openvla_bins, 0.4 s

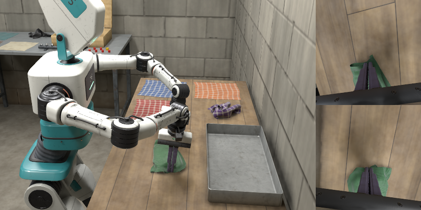R 52 257 1529, -10 90 42, -99 -14 5, 2. L 49 170 1720, -19 89 42, 98 21 -1, 4. Base. Camera 876, 0 -91 -41

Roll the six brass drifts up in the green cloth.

128 122 125 128 128 128 0 128 122 124 128 129 124 12 128 128 128
